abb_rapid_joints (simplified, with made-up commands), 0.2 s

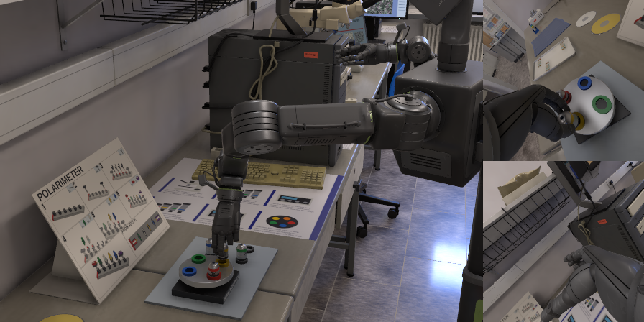R joints 6 43 33 139 70 -68 91, 442 -272 471, 48 86 -15, 87 -49 -6, 81, tips 13 -10 103, 18 89 104, 3 90 105, -11 90 102, -24 88 86. L joints 98 51 -131 101 81 -79 166, 448 334 107, 8 -17 -98, 39 -90 19, 19, tips 13 -24 105, 20 -55 105, 6 -56 105, -9 -36 47, -19 -35 43. Torso joints 779. Base. Camera -402 1450 871, 54 -76 -36, -81 -58 0
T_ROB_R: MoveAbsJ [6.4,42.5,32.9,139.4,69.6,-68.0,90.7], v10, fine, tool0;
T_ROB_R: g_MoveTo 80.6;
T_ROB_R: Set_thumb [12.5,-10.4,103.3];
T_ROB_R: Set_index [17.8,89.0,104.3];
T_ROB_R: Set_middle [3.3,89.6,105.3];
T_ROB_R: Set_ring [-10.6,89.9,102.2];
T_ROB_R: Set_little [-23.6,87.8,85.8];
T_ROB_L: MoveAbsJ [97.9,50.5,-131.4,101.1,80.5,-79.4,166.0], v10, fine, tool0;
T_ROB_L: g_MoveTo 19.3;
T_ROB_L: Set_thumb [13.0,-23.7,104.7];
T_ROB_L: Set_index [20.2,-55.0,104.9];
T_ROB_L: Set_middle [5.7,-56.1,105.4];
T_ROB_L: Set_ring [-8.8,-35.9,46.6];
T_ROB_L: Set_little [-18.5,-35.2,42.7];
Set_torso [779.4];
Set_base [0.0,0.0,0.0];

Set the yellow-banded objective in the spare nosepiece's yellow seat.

T_ROB_R: MoveAbsJ [6.2,42.3,32.9,139.4,69.5,-67.9,90.4], v20, fine, tool0;
T_ROB_L: MoveAbsJ [98.2,44.7,-134.8,97.2,84.0,-81.2,166.0], v150, fine, tool0;
T_ROB_L: g_MoveTo 4.2;
T_ROB_L: Set_thumb [13.9,-38.8,99.8];
T_ROB_L: Set_index [19.0,-48.2,103.1];
T_ROB_L: Set_middle [5.3,-47.2,102.2];
T_ROB_L: Set_ring [-9.0,-36.1,46.3];
T_ROB_L: Set_little [-18.2,-35.2,42.7];
Set_torso [780.9];
